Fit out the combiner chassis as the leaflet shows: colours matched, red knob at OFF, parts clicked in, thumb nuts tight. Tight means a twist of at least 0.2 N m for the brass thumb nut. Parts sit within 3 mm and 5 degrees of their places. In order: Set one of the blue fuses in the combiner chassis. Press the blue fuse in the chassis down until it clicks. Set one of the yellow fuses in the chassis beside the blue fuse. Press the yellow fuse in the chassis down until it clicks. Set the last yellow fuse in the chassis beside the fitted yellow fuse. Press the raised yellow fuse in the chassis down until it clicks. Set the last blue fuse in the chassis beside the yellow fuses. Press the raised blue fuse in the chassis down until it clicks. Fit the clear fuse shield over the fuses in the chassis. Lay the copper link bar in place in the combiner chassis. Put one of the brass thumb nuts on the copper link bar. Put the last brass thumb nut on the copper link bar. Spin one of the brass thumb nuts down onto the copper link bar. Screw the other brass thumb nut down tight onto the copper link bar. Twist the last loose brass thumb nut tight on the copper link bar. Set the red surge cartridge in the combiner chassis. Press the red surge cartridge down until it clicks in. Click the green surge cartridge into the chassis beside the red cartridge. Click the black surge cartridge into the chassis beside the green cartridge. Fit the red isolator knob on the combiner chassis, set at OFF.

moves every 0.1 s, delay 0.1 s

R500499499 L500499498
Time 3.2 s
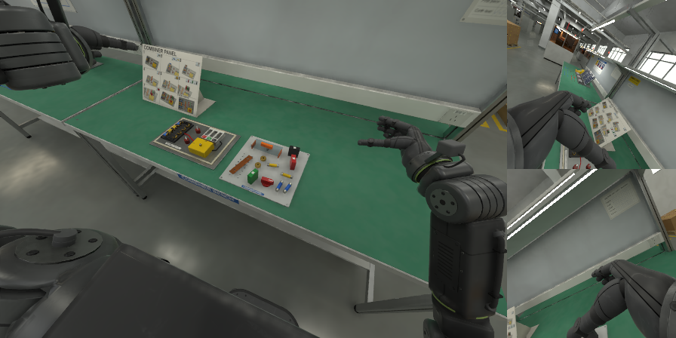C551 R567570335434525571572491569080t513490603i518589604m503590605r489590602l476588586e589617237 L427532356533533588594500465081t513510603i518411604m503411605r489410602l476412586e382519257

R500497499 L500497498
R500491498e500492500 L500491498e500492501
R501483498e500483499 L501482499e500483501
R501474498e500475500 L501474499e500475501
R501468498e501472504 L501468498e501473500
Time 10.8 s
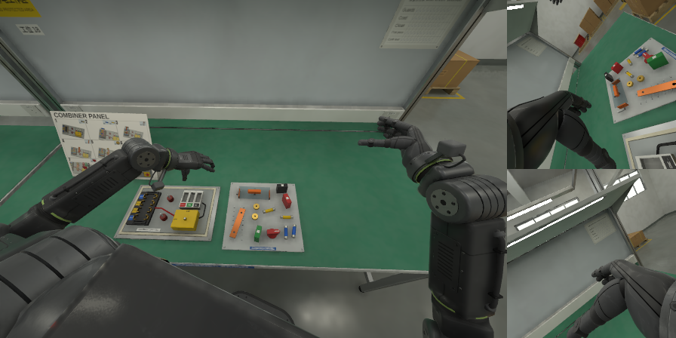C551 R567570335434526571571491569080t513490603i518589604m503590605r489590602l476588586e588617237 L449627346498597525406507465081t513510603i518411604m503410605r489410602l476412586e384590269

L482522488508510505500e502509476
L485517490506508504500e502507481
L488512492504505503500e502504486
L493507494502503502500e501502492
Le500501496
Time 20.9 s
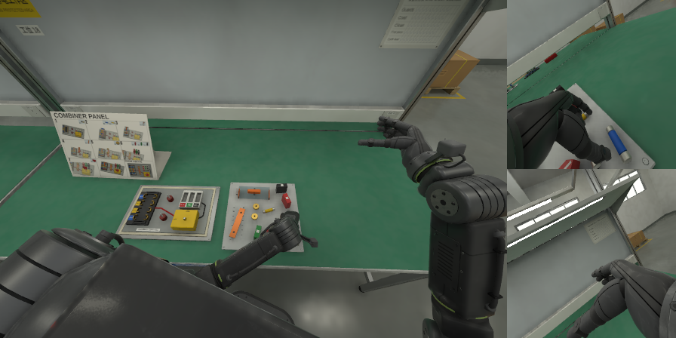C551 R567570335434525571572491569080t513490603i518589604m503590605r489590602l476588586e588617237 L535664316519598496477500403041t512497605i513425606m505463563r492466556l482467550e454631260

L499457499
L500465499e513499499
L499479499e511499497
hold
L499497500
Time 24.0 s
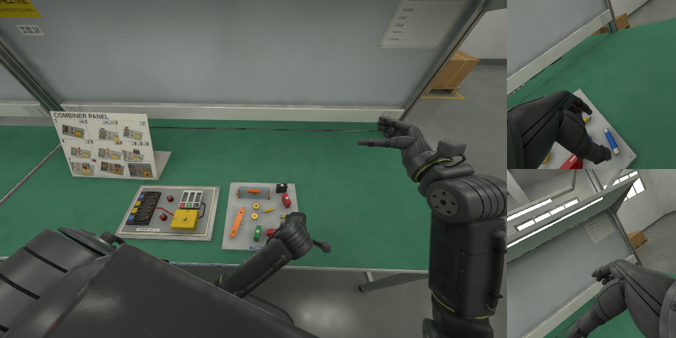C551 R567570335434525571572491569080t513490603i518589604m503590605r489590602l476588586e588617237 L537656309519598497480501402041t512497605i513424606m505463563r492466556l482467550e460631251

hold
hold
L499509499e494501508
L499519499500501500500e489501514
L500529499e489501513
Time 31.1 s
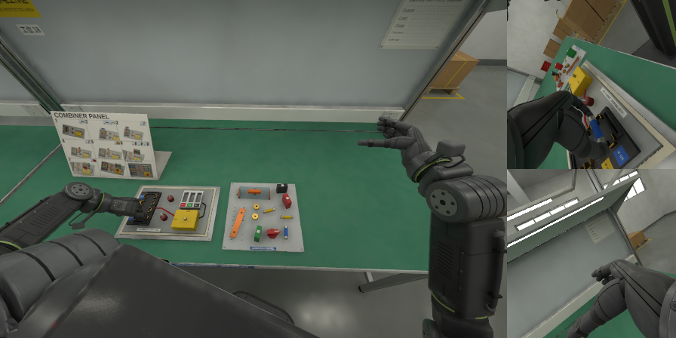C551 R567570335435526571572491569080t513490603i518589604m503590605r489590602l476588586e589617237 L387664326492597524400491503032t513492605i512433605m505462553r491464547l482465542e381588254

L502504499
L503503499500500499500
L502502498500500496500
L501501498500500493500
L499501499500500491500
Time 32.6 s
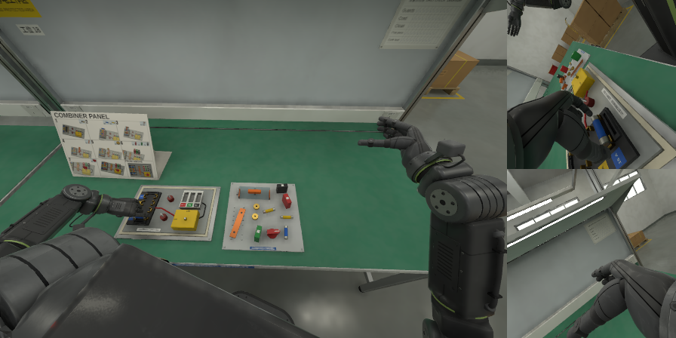C551 R567570335435526571572491569080t513490603i518589604m503590605r489590602l476588586e589617237 L387664327503597524400502503040t512497605i512427605m505462553r491465548l482465543e382590256

Lm500501506r500501505l501502504
L501498499t500499500m500500505r500501504l500501505
Lr500501504
Lr500500502
Lt500498500i500503500m500500501l501500501
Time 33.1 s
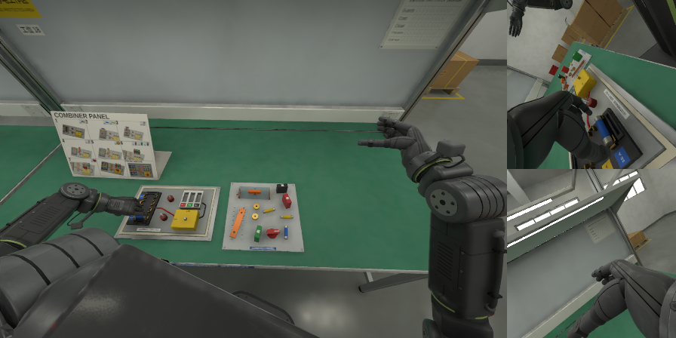C551 R567570335435526571572491569080t513490603i518589604m503590605r489590602l476588586e589617237 L387663327503597524400502503039t513496605i512426605m505464562r492466555l482467549e382590256

L500498499t500492500i500508500r500500501
L500497499t500489500i500512500
Lt500489500i500512500
Lt500490500i500512500
Lt500491500
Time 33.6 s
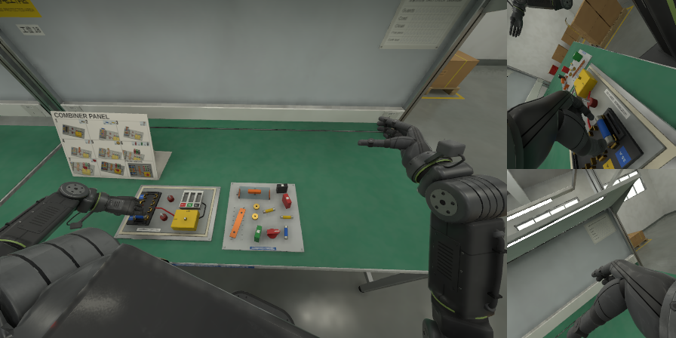C551 R567570335435526571572491569080t513490603i518589604m503590605r489590602l476588586e589617237 L387662327503597524400502503019t513483605i512441606m505464562r492466556l483467550e382590256

L501500498t500490500i500506500
L501501498t500498499i501505499
L501502498t500494498i501510498m500500498r500500498l500499499
L500503499t500498500i500501500m500499500r500499500l500500501
L500504499t500497500i500501500r500499500l500500501
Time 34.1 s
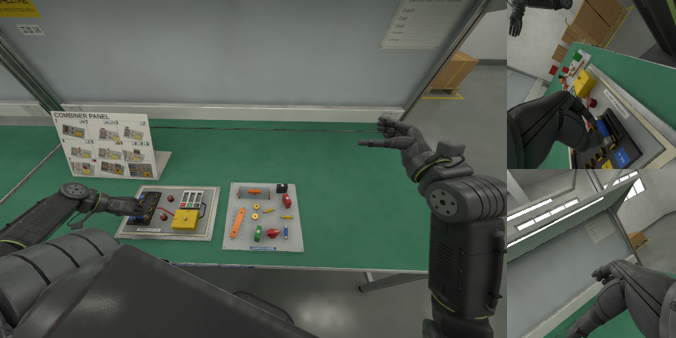C551 R567570335435526571572491569080t513490603i518589604m503590605r489590602l476588586e589617237 L387663327503597524400502503005t513475604i513451604m505464561r492466555l482467549e382590256

L500505500t500502501i500496501m500500501r500500501
L501507499t500501500i500500501
L501509500t500496499i500504499m500500499r500500499l500500499
L500511500t500491497i501508497m500500497r500500497l500500498e501503504
Lt500492498i501506497l501500498
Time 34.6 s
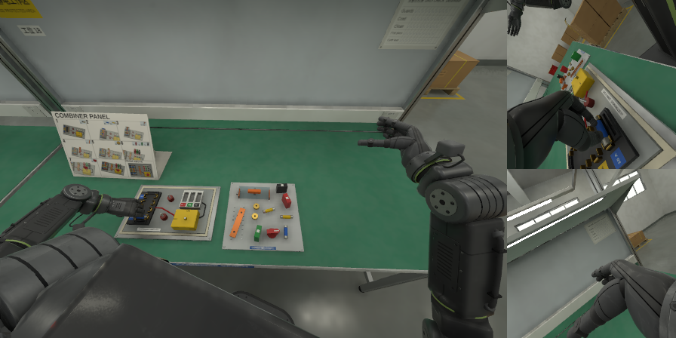C551 R567570335435525571572491569080t513490603i518589604m503590605r489590602l476588586e588617237 L387665327503597524400502503003t513473604i513452605m505463561r492466555l482467550e382591258

Lt499495499i500501499m500500497r500500498l501500498
Lt499505503i499491503m500500502r500500502l500500501
L502505501t499507503m500501503r500500502
Lt499508503i499493502
Li499494501m500500501r500500501l500500501
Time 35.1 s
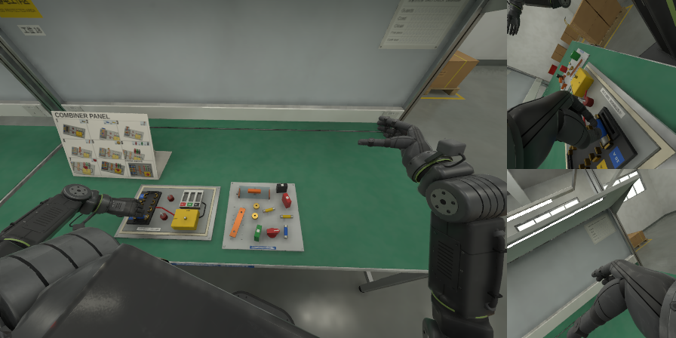C551 R567570335434525571572490569080t513490603i518589604m503590605r489590602l476588586e588617238 L386665328502597524400502503000t513470603i514452604m505464562r492466555l482467549e382591259

Lt498508502i498494501
L499501501t498508502
L499501501500500500500t498509502i499495501
Li499496501
Lt497509502
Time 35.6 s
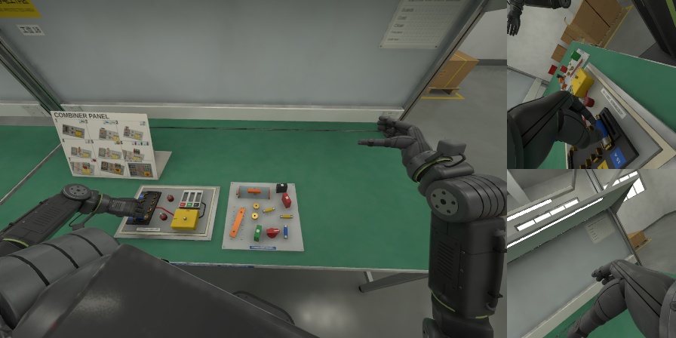C551 R567570335435526571572491569080t513490603i518589604m503590605r489590602l476588586e588617237 L387665327502597524400501503005t514472604i513447605m505464562r492466555l482467550e382590257

hold
Lt497509501i499498501
L499501502t497512500i500497500
L499499503500499499500i500499500
L499493503
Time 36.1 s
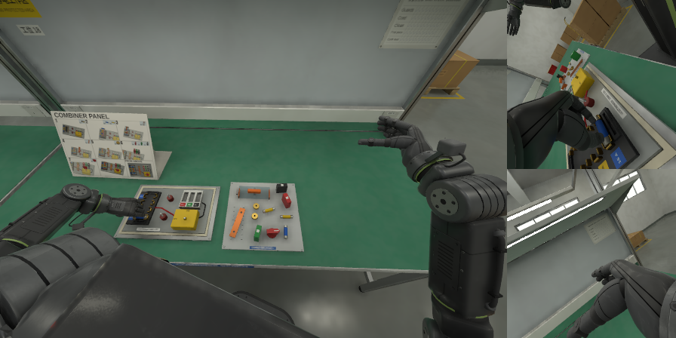C551 R567570335435526571572491569080t513490603i518589604m503590605r489590602l476588586e588617237 L387664328502597524400502503015t512481605i513444606m505464562r492466555l482467550e382590258

L501484501t499505500
L512478499501500501500t501502500i500494500
L526476498503500503500t502505499i500489499
L543479498504499504500t502509499i500484499
L555482498504499505500t501511500i500485500e502502479
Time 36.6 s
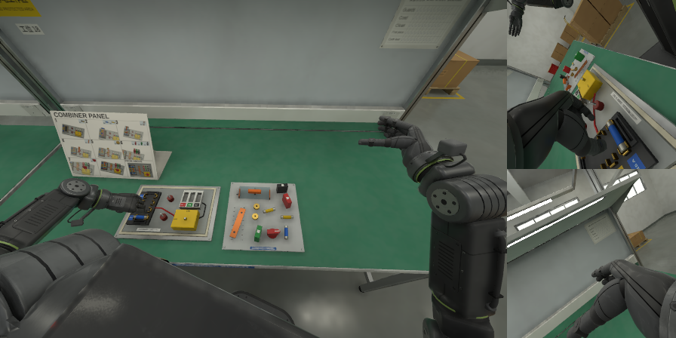C551 R567569335435526571572491569080t513490603i518589604m503590605r489590602l476588586e589617237 L394657328499597526400499502028t512489604i513434605m505464562r492466555l482467550e381587252

L563485499505499505500
L566487500505499504500i500496500
L567488500505499502500
L567489499504500501500
L567491499503500499500
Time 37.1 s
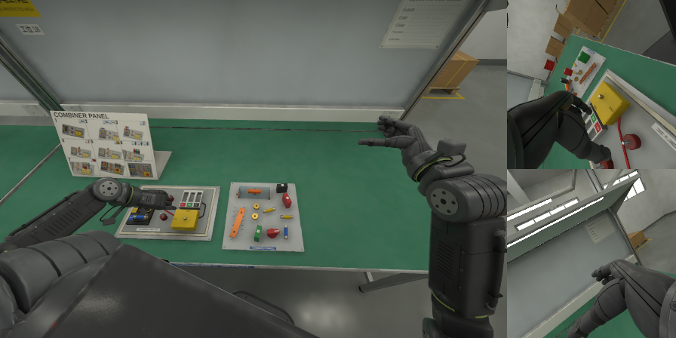C551 R567570335435526571572491569080t513490603i518589604m503590605r489590602l476588586e589617237 L422651328492594532400492500041t513497605i513424605m505464562r492466555l482467550e381588249

L567493499502500496500
L567496499501501494500
L567497500501501492500e507512528
L567498500501501491500
L566499500500501490500
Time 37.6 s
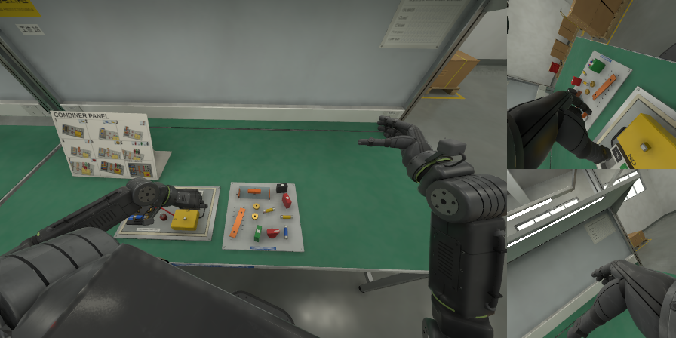C551 R567570335435526571572491569080t513490603i518589604m503590605r489590602l476588586e588617237 L448649329498594534400498500041t513497605i513424605m505464562r492466555l482467550e383591257

L566499500500502490500
L566499500499502491500
L567500500499501492500e539543516
L567501500499501493500e545544515
L567503500e551543514
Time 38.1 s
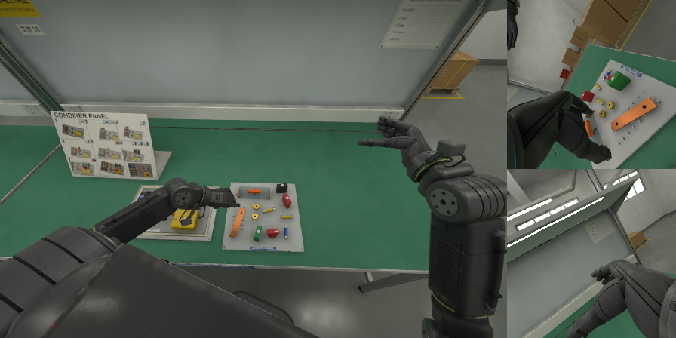C551 R567570335435526571572491569080t513490603i518589604m503590605r489590602l476588586e588617237 L477650329511594533401511502041t513497605i513424605m505464562r492466555l482467550e394605267

L567505500499500498500
L568506500499500501500
L568508500498499503500
L568509500498499506500
L567511500498499508500
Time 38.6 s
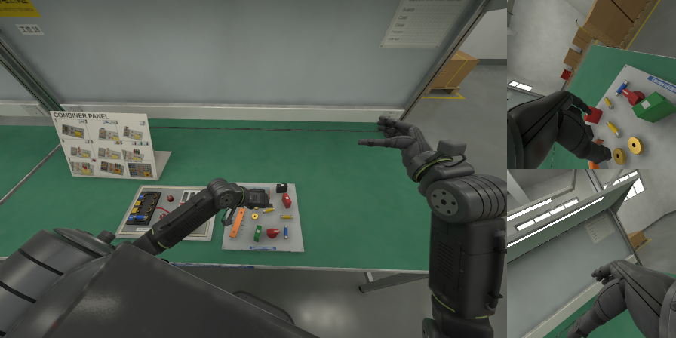C551 R567570335435526571572491569080t513490603i518589604m503590605r489590602l476588586e588617237 L507652330511595531401511501041t513497605i513424605m505464562r492466555l482467550e417622274

L562512500498499508500e567512515
L553513499498499507500
L537515499499500505500
L521518499
L508515499500500501500
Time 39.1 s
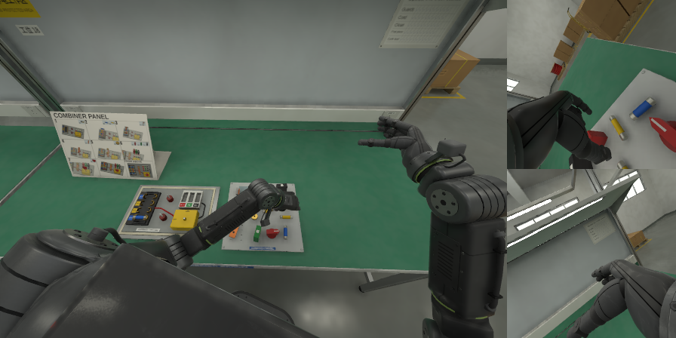C551 R567570335435525571572491569080t513490603i518589604m503590605r489590602l476588586e588617237 L529658330501596528400501499041t513497605i513424605m505464562r492466555l482467550e443627279

hold
L499503499500500500500
hold
hold
hold
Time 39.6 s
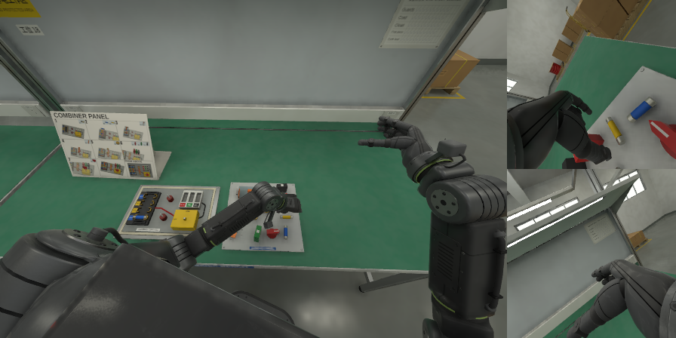C551 R567570335434525571572491569080t513490603i518589604m503590605r489590602l476588586e588617237 L530662330500596528400500499041t513497605i513424605m505464562r492466555l482467550e445627279

hold
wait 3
L499510499
L499520498
L499527497500501500500
L499526497t500499500i500502500
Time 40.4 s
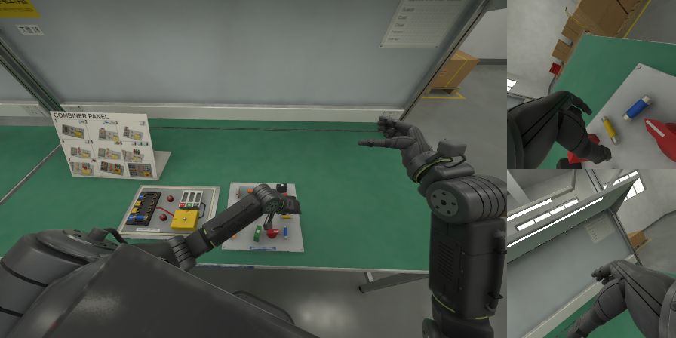C551 R567570335434526571572491569080t513490603i518589604m503590605r489590602l476588586e588617237 L530666330500596527400500499041t513497605i513424605m505464562r492466555l482467550e445628279

L499519498t500497500i500505500
L499510499
Lt500497500i500505500
Lt500497500i500505500
Li500505500
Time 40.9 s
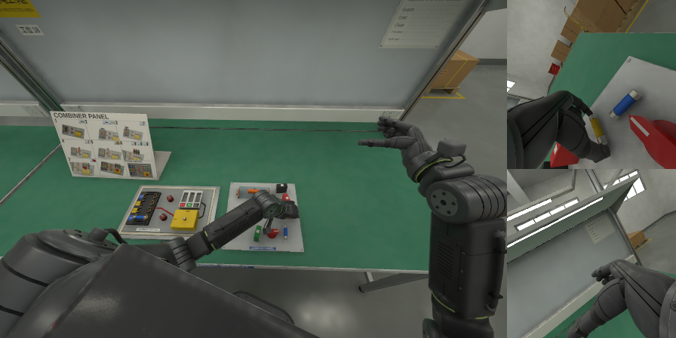C551 R567570335434525571572491569080t513490603i518589604m503590605r489590602l476588586e588617237 L530672329500596528400500500035t513494605i513430605m505464562r492466555l482467550e445628278

Lt500497500i500505500
Lt500499500i500503500
Lt501493500i501507500m500500499r500500499l500500499
Lt500488499i501511498m500500497r500500497l501500498
hold
L499500499t500486499i501512498m500500497r500500498l501500498
L499499499m500500497r500500498l501500498
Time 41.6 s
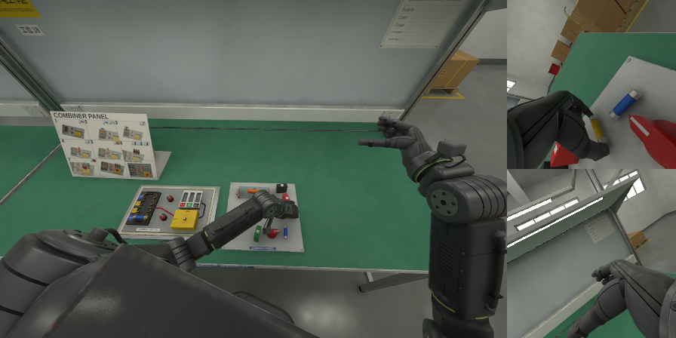C551 R567570335434525571572491569080t513490603i518589604m503590605r489590602l476588586e588617237 L530672329500596528400500500031t512492605i513434605m505463559r492466553l483467548e445628278

L499491499t501487499r500500498
L496482500m500500497r500500498l500500498
L484477500499500499500
L470476501498500498500m500500498r500500498l500500498
L454478501497501497500e459495498
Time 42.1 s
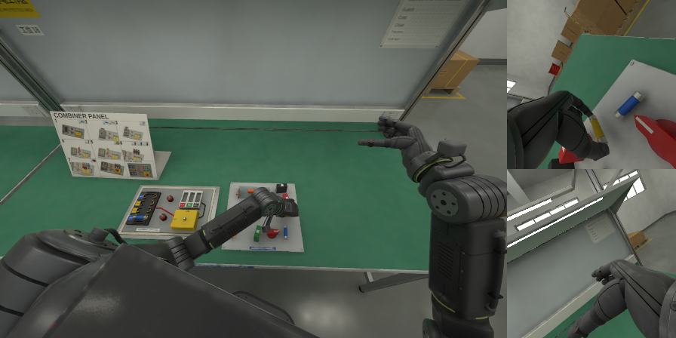C551 R567570335434525571572491569080t513490603i518589604m503590605r489590602l476588586e588617237 L527667329501596527400501500031t513492605i513434605m505463555r492466550l483467545e440627278

L443480502497501496500m500499498r500499498l500499498
L436482502497501496500
L435483502497501496500
L434485502
L434488502r499499499l500499500e446474491
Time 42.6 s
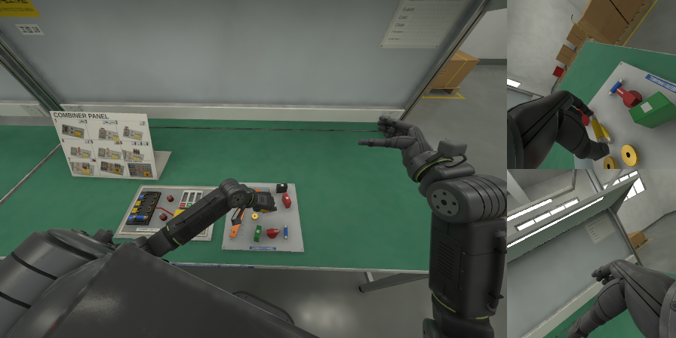C551 R567570335434525571571491569080t513490603i518589604m503590605r489590602l476588586e588617237 L503658330507597523400507501032t513492605i513434605m505462553r492465548l482466543e417621276

L434491502500501501500e449471489
L434493502501501502500e452468488
L434495502502500504500
L434497502503500505500
L434498501504499506500
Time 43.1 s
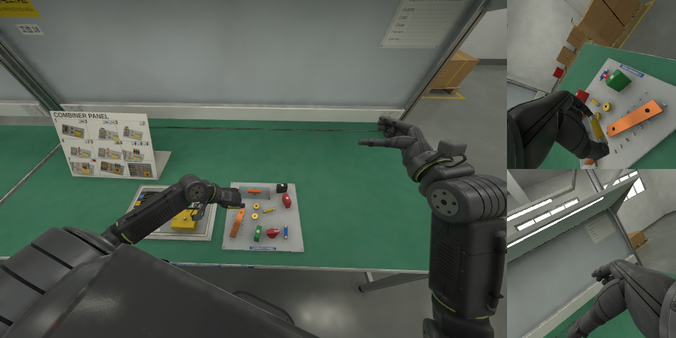C551 R567570335434525571571491569080t513490603i518589604m503590605r489590602l476588586e588617237 L474655331505597525400505502032t513492605i513434605m505462553r491465547l482465543e395606270

L434498501505499507500e466462483
L435499501505499507500e472465481
L434499501504500507500e477469480
L434499501503500506500
L434500502503500506500
